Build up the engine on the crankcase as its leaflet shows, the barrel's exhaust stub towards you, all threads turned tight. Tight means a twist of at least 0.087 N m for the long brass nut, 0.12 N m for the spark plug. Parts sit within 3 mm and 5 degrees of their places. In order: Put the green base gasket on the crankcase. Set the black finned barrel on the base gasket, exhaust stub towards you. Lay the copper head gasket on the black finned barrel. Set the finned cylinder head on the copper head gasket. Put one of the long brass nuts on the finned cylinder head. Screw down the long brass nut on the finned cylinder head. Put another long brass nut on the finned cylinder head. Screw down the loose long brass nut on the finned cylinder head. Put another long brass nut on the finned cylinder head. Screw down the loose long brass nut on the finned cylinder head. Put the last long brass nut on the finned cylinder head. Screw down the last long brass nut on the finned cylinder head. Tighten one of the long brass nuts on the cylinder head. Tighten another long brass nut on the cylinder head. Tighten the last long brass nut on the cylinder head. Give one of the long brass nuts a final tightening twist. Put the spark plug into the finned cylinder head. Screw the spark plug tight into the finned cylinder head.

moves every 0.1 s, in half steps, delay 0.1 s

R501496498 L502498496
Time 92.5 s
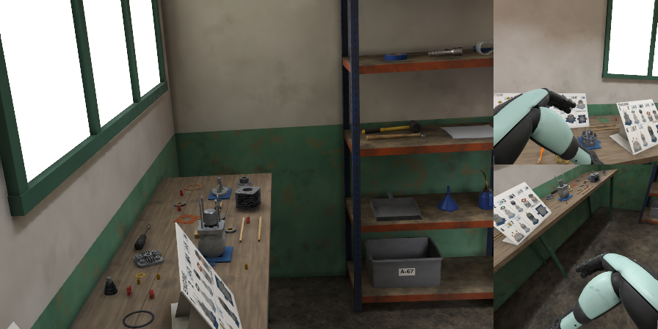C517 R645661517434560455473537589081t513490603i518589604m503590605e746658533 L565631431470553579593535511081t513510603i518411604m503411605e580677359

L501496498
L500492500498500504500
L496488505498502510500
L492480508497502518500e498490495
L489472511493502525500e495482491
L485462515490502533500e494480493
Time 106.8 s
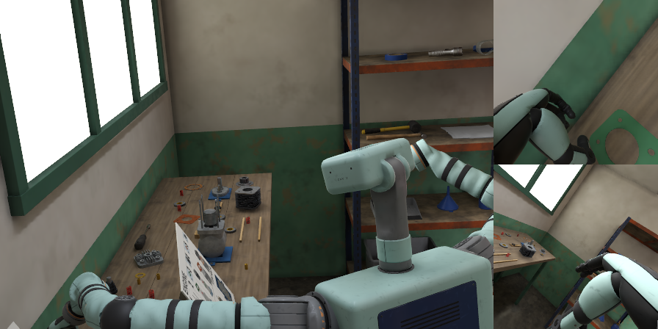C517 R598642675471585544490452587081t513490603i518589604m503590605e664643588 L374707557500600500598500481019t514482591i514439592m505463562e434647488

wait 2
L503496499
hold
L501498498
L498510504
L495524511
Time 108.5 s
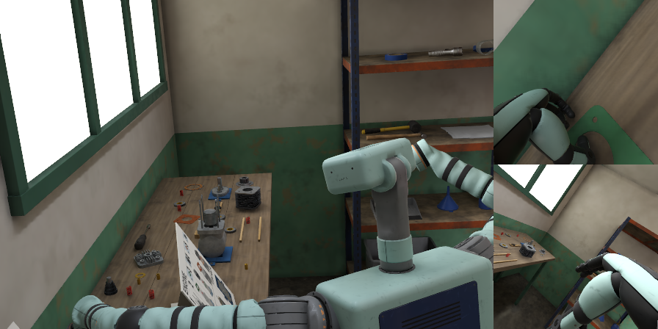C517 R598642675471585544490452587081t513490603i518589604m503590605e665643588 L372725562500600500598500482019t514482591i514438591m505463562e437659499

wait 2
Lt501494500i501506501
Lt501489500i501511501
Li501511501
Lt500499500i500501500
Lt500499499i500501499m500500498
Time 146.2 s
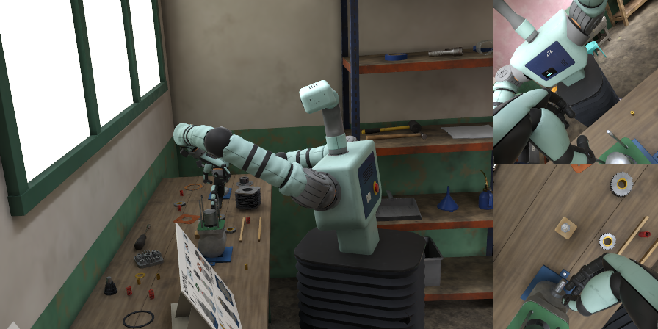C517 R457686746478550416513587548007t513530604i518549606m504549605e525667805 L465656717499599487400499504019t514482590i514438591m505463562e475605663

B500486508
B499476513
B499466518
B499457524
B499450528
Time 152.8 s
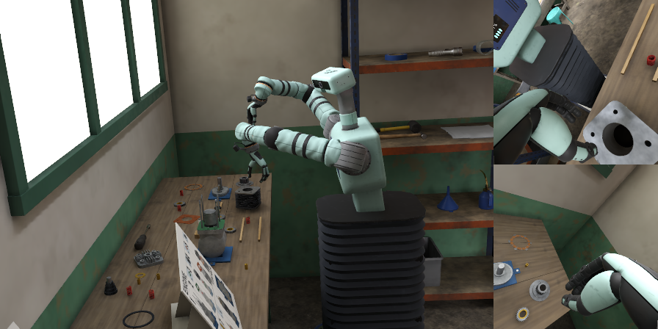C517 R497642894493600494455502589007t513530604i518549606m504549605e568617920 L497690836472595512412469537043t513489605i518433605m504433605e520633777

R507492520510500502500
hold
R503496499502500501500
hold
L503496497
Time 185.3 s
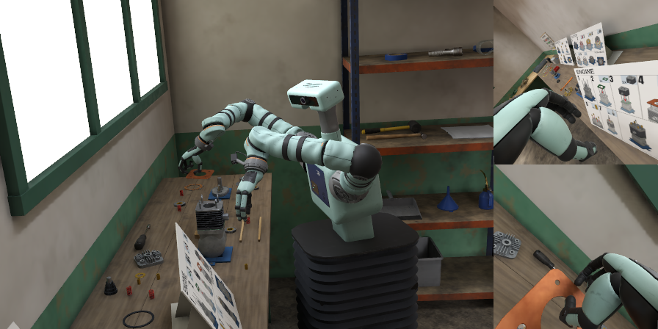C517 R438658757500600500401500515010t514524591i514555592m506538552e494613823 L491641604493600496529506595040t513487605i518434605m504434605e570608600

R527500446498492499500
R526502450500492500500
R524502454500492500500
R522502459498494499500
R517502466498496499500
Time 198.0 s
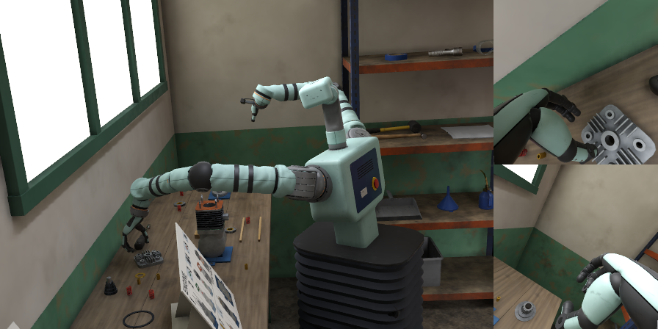C517 R497631867472591531509470595021t514516591i513563592m506536562e583604839 L392705710528595513587469538046t513490605i518431605m504431605e459634671

L496534509
L494540508498500499500
L498534506
L501524503
L503518499
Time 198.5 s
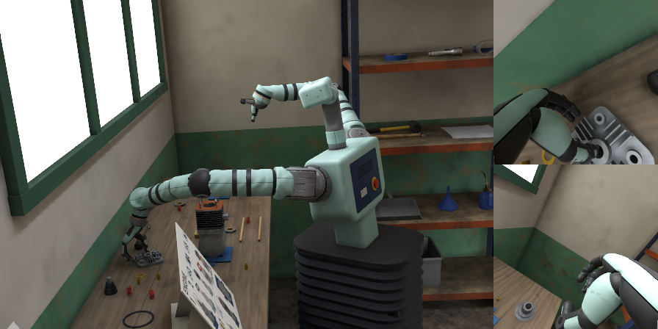C517 R497631867472591531509470595021t514516591i513563592m506536562e583604839 L390715712529595512587469538046t513490605i518431605m504431605e458641676

L503512499
L504510500
L504508500
hold
hold
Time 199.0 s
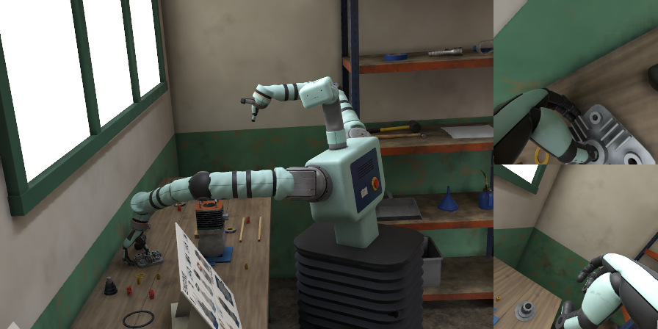C517 R498631867472591531509470595021t514516591i513563592m506536562e583604839 L390719712528595512587469538048t512492604i518432605m504431605e457644677

Lt500499500i500505500m500505500
hold
Li500505500m500505500
Li500500501m500499500
R503496499 Lt501492500i500503500m500501500
Lt502482498i500509498m500504499
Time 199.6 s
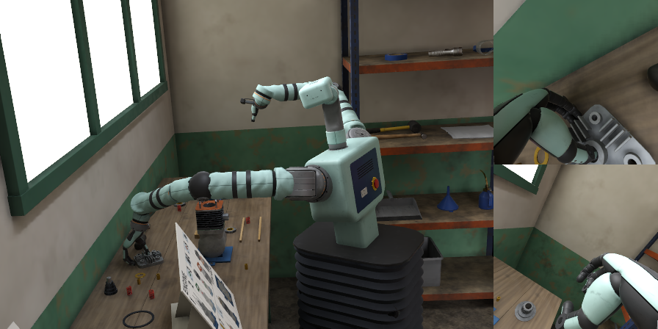C517 R497631867472591531509470595021t514516591i513563592m506536562e583604839 L390719712528595512587469538043t512492604i518436606m504435605e457644677

Lt503473495i500515496m500508498
Lt502474494i499515496m500507498
Lt502472493i499518496m500509498
Lm500509498
Lt502480496i500513497m500507499
Lt502482496i500512497m500506499
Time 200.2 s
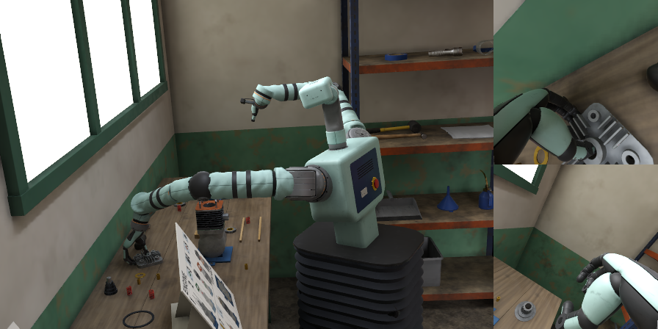C517 R497631867472591531509470595021t514516591i513563592m506536562e583604839 L390719712528595512587469538035t512486604i517439605m503438605e457644677

Lt502484497i500510498m500505499
Lt501486498i500508499m500504499
Lt501487498
Lm500503499
Lt501488498
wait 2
L505494498t501486498m500504499
L505490498t501485498i500509498
L503478499i499510498
L504462500t501485497m500505499
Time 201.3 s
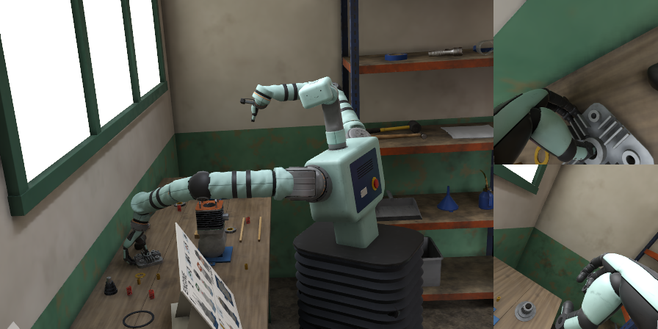C517 R497631867472591531509470595021t514516591i513563592m506536562e583604839 L390719712528595512587469539036t512487604i518438606m503438605e458643677

L510444498500502500500t501484497i499512497m500506499
L512426497t501482497i500513497
L515414496500502500500
L517406496501504498500t501483497
L519402495501506498500t501484497i500512497
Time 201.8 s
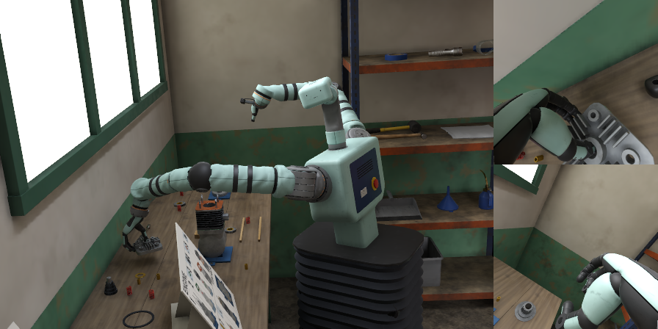C517 R497631867472591531509470595021t514516591i513563592m506536562e583604839 L392704712528595511588470537036t512486604i518438606m503438605e459633672

L522402494501506498500t500486498i499510498
L522402494501506498500t500487498m500505499
L525400493
L529400493500506500500t501488498i500509498
L531402494500508500500
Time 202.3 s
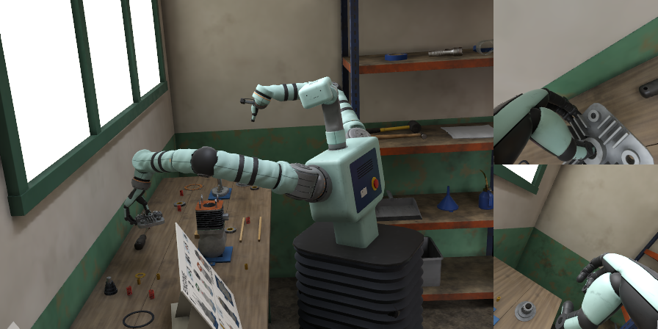C517 R497631867472591531509470595021t514516591i513563592m506536562e583604839 L397678710528595511589470533036t512487605i517438605m503438605e464619665

L532402492499506497500
L534404491499506497500
L539408491499508497500t500487498
L543410490501510498500t500486498i500510498m501505498
L549412488501510498500
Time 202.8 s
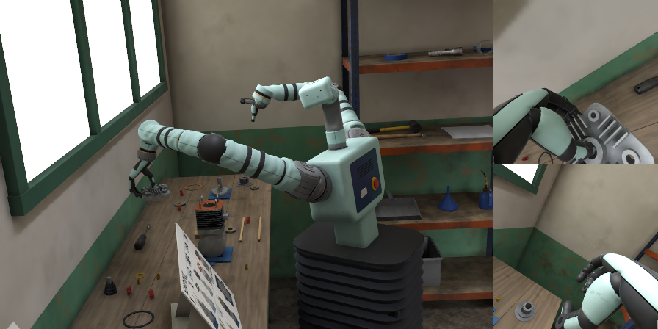C517 R497631867472591531509470595021t514516591i513563592m506536562e583604839 L405653708529595508591470527036t512487605i518438605m503438605e470608659

L556420487499510497500
L563432486498512499500
L569444482500514500500
L576466480501516498500t501485498
L579488479499516497500
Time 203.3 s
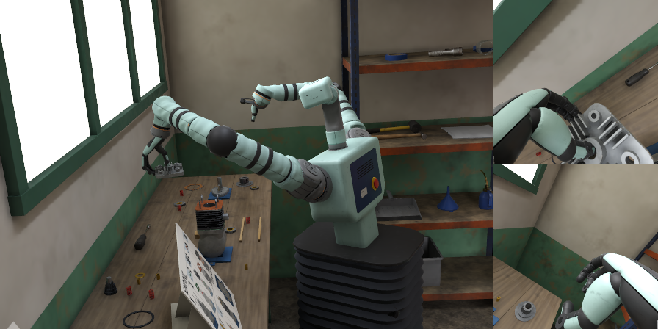C517 R497631867472591531509470595021t514516591i513563592m506536562e583604839 L421634704529596506594471516036t512487605i518438605m504438605e479601649

L576514480499516497500e523512451
L572536483500516496500i499510498e519526450
L565552484500514496500t502487498e509540454
L556562487499514497500
L544560488499512497500i499509498
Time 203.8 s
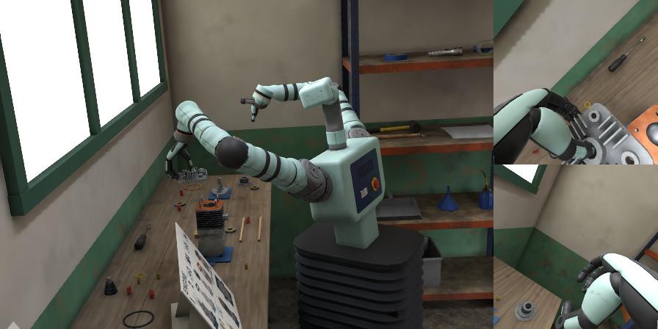C517 R497631867472591531509470595021t514516591i513563592m506536562e582604839 L441641699530595501595470502036t512486605i518438605m504438605e485608634

L534552491501508498500t501488498
L524536495501504498500t501487498
L514520497
L507506499501502498500
hold
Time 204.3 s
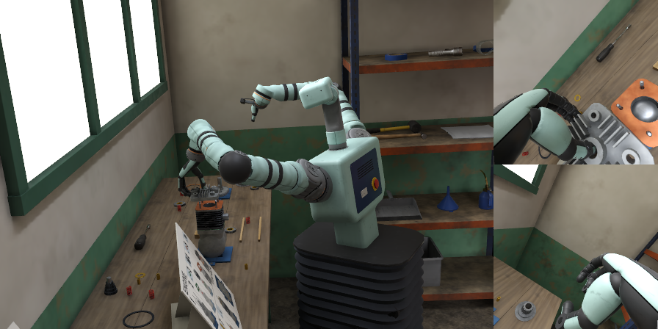C517 R497631866472591531509470595021t514516591i513563592m506536562e582604839 L448654697530595499595470496036t513487605i517438605m504438605e486615627

hold
L502496510
L503498523
L504500541499502502500
L504502556498502504500
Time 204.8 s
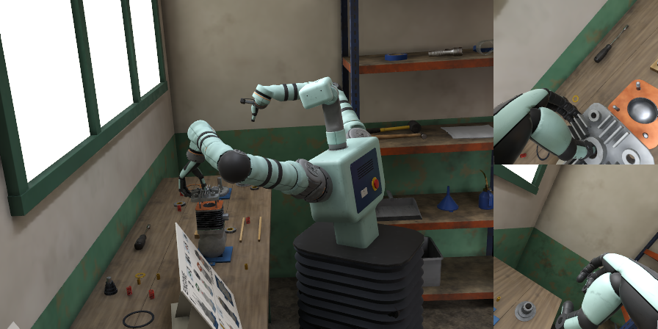C517 R497631866472591531509470595021t514516591i513563592m506536562e582604839 L448655699531595499595469495036t513487605i517438605m504438605e485614629

L504504567498502504500t500486497i500510498
L506506568
L504508556499500502500
L504510541t500485497
L504510521501500503500t501484497i500512498m500506499
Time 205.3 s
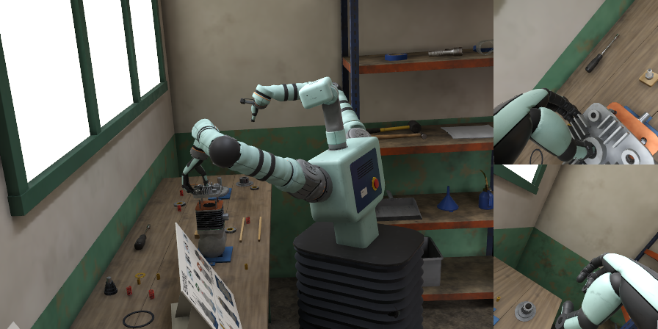C517 R497631867472591531509470595021t514516591i513563592m506536562e582604839 L449658716528596496596472495036t512486604i517438605m504438605e479607643

L503510508t501483497
L504510500
L503508499t501484497
L501506498t501486498i500510498
L503506499t501487498i500509498m500505499
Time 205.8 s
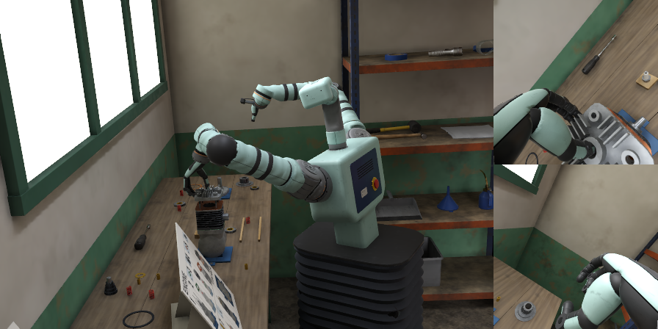C517 R497631866472591531509470595021t514516591i513563592m506536562e583604839 L449662719527596497596473494035t512486604i518438606m504438605e477607646

L503504499t501488498i500508498
Lt500489498
Lt500490498m500504498
Lt500489498
L502496501t501487498i499509498m500505499
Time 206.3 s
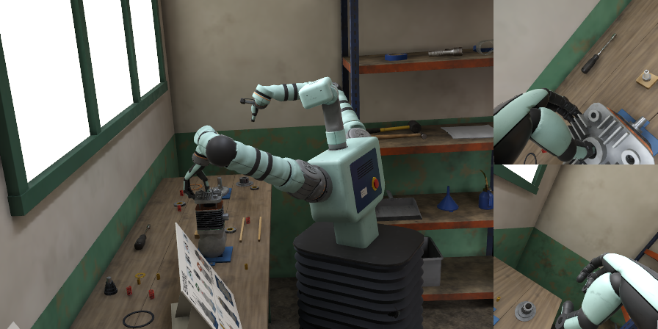C517 R497631867472591531509470595021t514516591i513563592m506536562e583604839 L449664719527596497596473494036t512487604i518438605m504438605e477607646

Lt501483497i499512498m500506499
Lt502480496i499514497m500507499
L503498499m500507498
L503504499t501482497i500512497m500506498
L504510500t501484497i500510497
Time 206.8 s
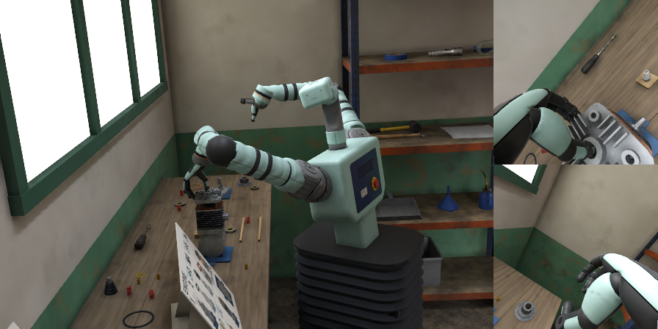C517 R497631867472591531509470595021t514516591i513563592m506536562e583604839 L449665719527596497596473494035t512486604i517439606m504438605e477607646

L504514500t501486498i500509498m500505499
L503514499t501487498
L503512499i500510498
L503506499t501486498
L503502499
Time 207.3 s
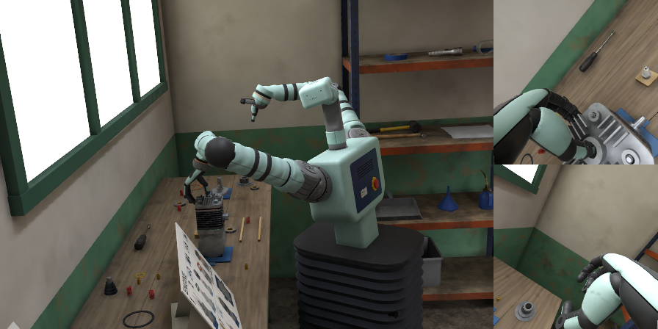C517 R497631867472591531509470595021t514516591i513563592m506536562e582604839 L449669719527596497596473494036t512486604i518438605m504438605e476609646

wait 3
L502498501t500493499i500505499m500502499
L500500500t500499500i500500501m500501500
Lt500501500i500499500m500499500
L498498499t500501500i500498500m500498500
Lt500501500i500498499m500497500
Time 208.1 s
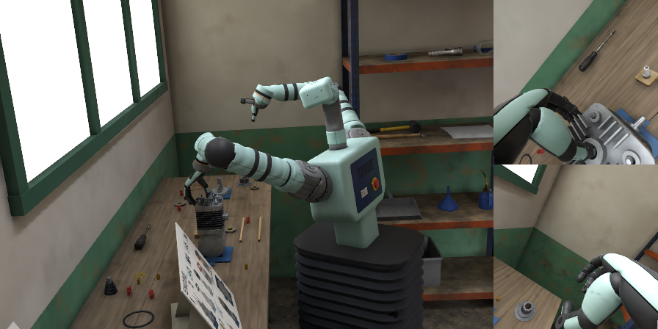C517 R498631867472591531509470595021t514516591i513563592m506536562e582604839 L449670719527596497596473494038t512489605i518437606m504438605e475609646

Lt500502500i500497500m500496500
L503490499i500497500
L503482499t501502500e505490504
L502468496t501500500i500498500m500498500
L503454493t500499500
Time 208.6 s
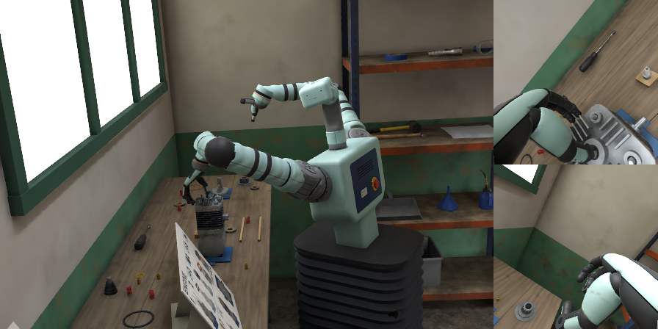C517 R497631867472591531509470595021t514516591i513563592m506536562e582604839 L448669719527596497596473494045t512491605i518434605m504434605e476608646

L504440485t500498500
L506436476
L505448478
L502466486t500499500
L501482492
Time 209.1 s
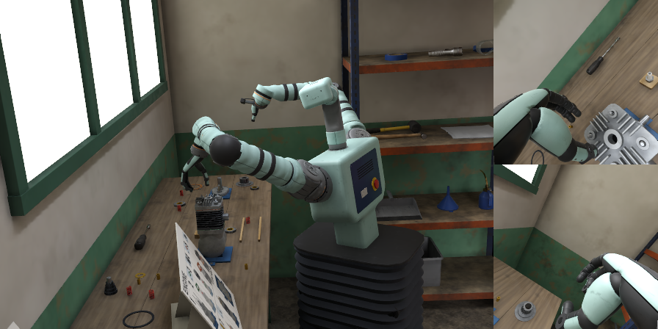C517 R497631867472591531509470595021t514516591i513563592m506536562e582604839 L449655715527596497596473494045t513490605i518433605m504432605e480606642

hold
hold
hold
hold
B500500507
B499500520
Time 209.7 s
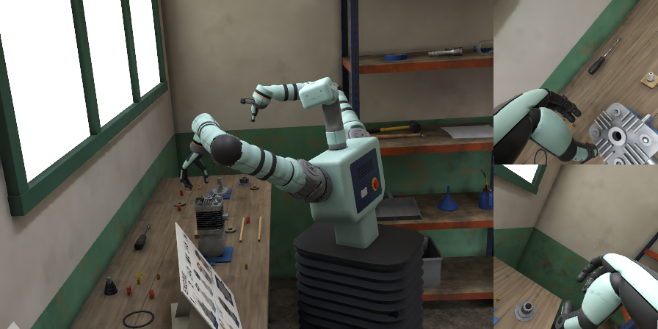C517 R497631867472591531509470595021t514516591i513563592m506536562e582604839 L449653714527596497596473494044t513490605i518433605m504432605e480606641

B499500535
B499499547
B499499557
B499500565
B498500570
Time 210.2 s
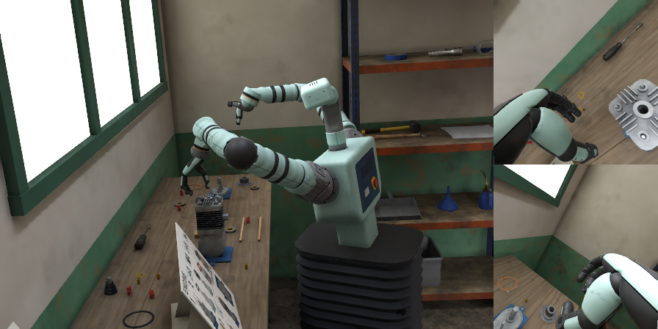C517 R477631853468591527495470595021t514516591i513563592m506536562e565604838 L451653695527596501596473509044t513490605i518433605m504432605e493606628

B498499571
B499499569
B499500565
B498500557
B499499546
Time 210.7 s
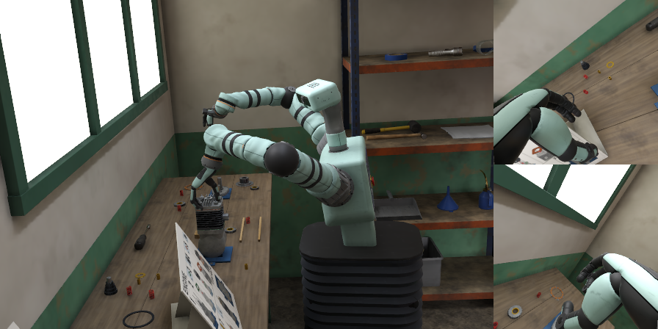C517 R446631820462591517470470591021t514516591i513563592m506536562e535604829 L462653661526596508590473533044t513490605i518433605m504432605e521606607

B500499533
B499500519
hold
hold
hold
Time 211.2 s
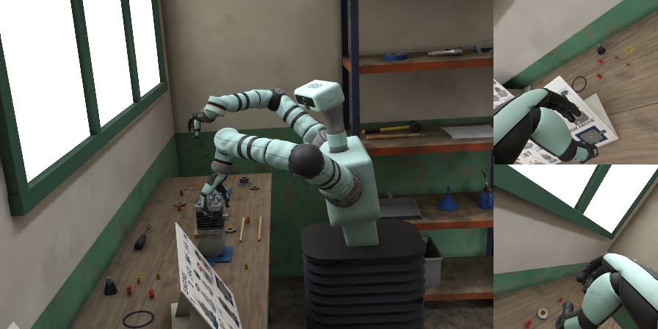C517 R436631805460591513461470587021t514516591i513563592m506536562e523604823 L470653648525596511586473543044t513490605i518433605m504432605e534606602

hold
hold
hold
hold
R508492492502496501500t501505500i501495500 L502494494499496502500
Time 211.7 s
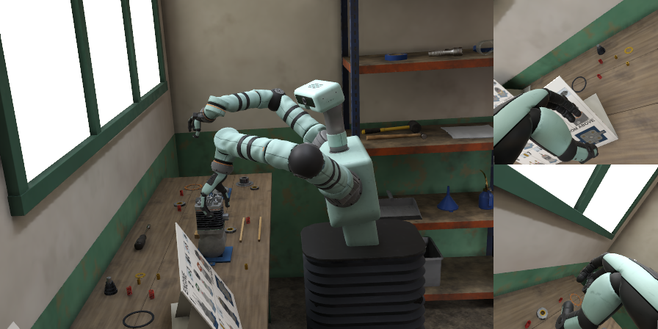C517 R436631805460591513461470587021t514516591i513563592m506536562e524604824 L470653649525596511586473543044t513490605i518433605m504432605e533606602

R513486480502490501500 L502490490496492505500
R522478464503480503500i501495500 L501486478492486508500
R528472449506474507500 L498482469492480509500
R534472441506470511500 L499478462491476511500
R536476437505470513500t499499499i500497499 L498478458490474513500
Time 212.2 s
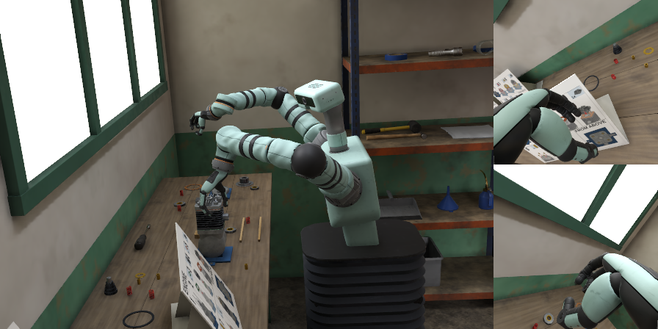C517 R441626796454589510448465578013t514521591i515557592m506536562e527603825 L469650643518598509581480555044t513490605i518433605m504432605e535606601

R536480435504470515500t500499500i500499500 L497478455491474516500
R535484432504472517500t500500499i500498499 L496476455491474516500
R536490431506472518500t500505498i500496498m500500498 L496478455491474516500
R539494430507472518500t500501500i500501500m499500500 L497478457491474516500
R540500428508472517500 L499480461491476516500
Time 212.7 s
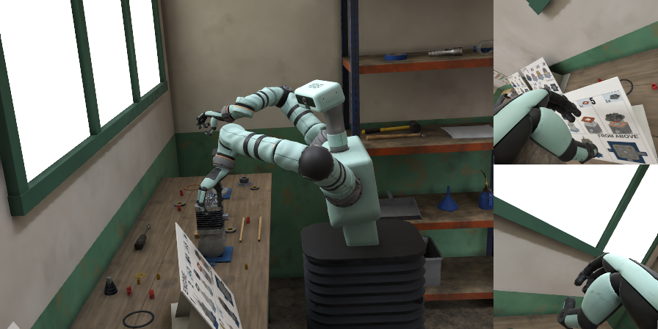C517 R450622777439580500436451559010t514523590i515554590m506536562e530602827 L467644630502600503566496575044t513490605i518433605m504432605e539607599

R541506424509470515500m500500501 L499482467494478515500
R542514418512470512500 L499486478495484511500
R542520416514472508500 L501492487497490507500
R542528418514472502500e479480463 L502496494
R539534419517472496500 L503496499
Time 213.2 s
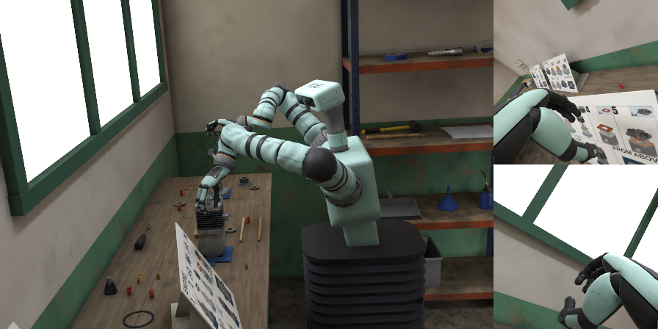C517 R461626754432573491429438534012t514522591i515557591m505536562e527600823 L466641623491600499553506584044t513490605i518433605m504432605e541608597

R538540421517474490500
R539546425517474486500
R534550430516474483500
R532554435517476481500
R530558441516478478500
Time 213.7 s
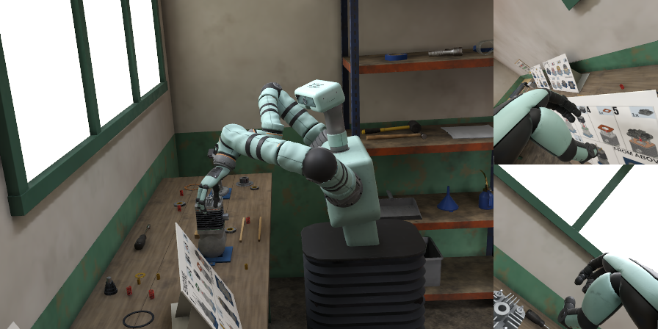C517 R471640732443582489418444505012t514522591i515557591m505536562e519596809 L466641623491600499554506584044t513490605i518433605m504432605e541608597

R527560442515478476500
R526564444513478475500
R525568447513480475500
R524574449511480474500
R525578452510478476500
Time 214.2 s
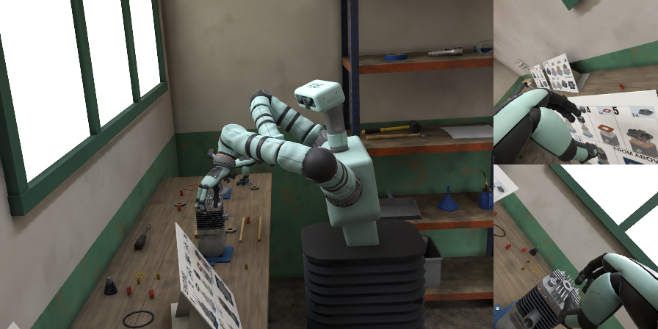C517 R478659716466594492408465481012t514522591i515557591m505536562e509600796 L466641623491600499554506584044t513490605i518433605m504432605e541608597

R522580455509480478500
R521582457507480479500
R519584460506480481500
R518586462505482483500
R518588464504484485500
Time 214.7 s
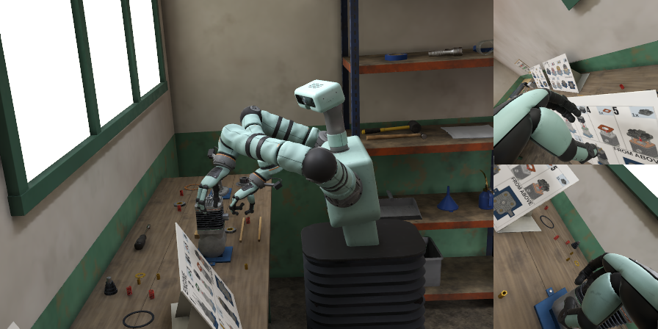C517 R485684703487599497409486461012t514522591i515557591m505536562e498613783 L465641623491600499554506584044t513490605i518433605m504432605e541608597

R516590468504484486500
R514588471503484488500
R513580475502486490500
R512560483501490494500
R508538491499494497500e494542489
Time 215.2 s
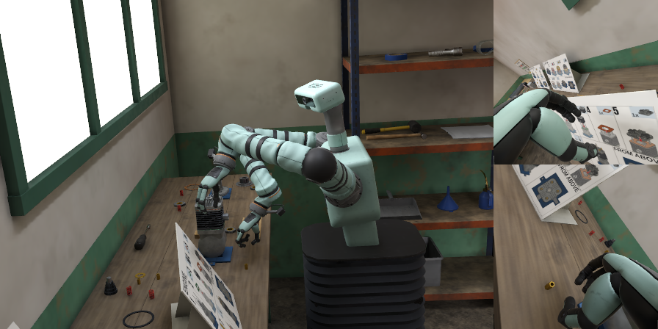C517 R489708694499600500414499448012t514522591i515557591m505536562e492630773 L465641623491600499554506584044t513490605i518433605m504432605e541608597

R503516497
R502502501500498500500
hold
hold
R500500500500494500500
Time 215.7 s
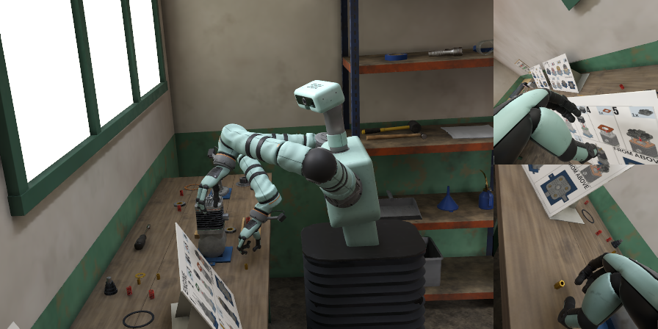C517 R489712693500600500416500446012t514522591i515557591m505536562e491635772 L466641623491600499554506584044t513490605i518433605m504432605e541608597

R497506497500488500500
R494510493500480500500
R491514490500472500500
R491516490499468502500
R491516490497468501500
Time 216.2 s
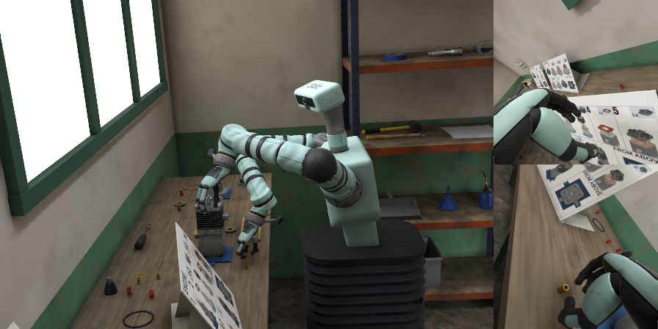C517 R487715691500600501427500432012t514522591i515557591m505536562e491638773 L465641623491600499554506584044t513490605i518433605m504432605e541608597

R491516490498472499500
R492518492500476500500
R497518497500484500500
R500518500
R502514501
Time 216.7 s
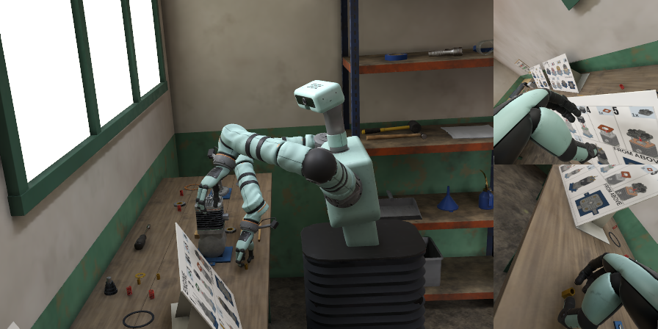C517 R485721689500600500443500418012t514522591i515557591m505536562e491642774 L465641623491600499554506584044t513490605i518433605m504432605e541608597

R502508501
hold
R503498503
R503498503t500503500i500498500
Rt500505500i500496500
